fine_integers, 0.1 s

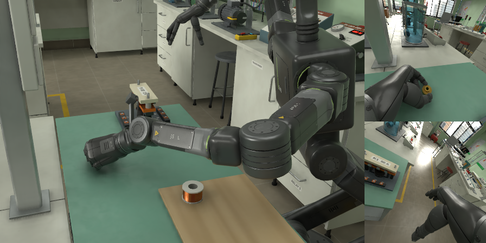R 414 -286 219, 0 0 -100, 100 0 0, 96, tips 15 -12 123, 21 106 124, 4 106 125, -13 107 122, -28 104 102. L 656 202 13, 23 -67 -71, -94 -33 0, 12, tips 16 -28 124, 15 -65 125, 7 -44 70, -9 -40 62, -21 -39 56. Base. Camera 436 1139 556, -1 -91 -42, -100 0 2
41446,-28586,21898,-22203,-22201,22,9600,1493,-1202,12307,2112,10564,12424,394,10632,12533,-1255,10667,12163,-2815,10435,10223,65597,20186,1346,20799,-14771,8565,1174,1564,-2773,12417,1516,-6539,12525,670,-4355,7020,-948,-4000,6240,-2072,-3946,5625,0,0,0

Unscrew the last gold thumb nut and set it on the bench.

41457,-28583,21892,-22198,-22198,22,9600,1492,-1200,12307,2112,10562,12425,393,10631,12533,-1256,10666,12164,-2816,10434,10224,65608,20209,1309,20802,-14767,8566,0,1561,-3272,12309,1533,-6088,12414,672,-4357,6666,-947,-4098,5991,-2080,-3945,5446,-14,-1,-2
